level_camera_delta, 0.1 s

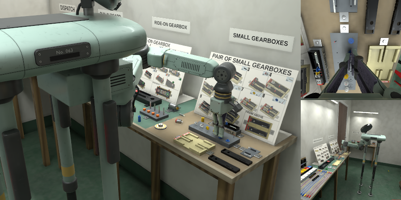R 272 585 1112, 0 100 0, -77 0 -64, 1. Base. Camera 628, 0 37 93, 100 1 0

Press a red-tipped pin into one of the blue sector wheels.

R500498500500500500503 B500500500
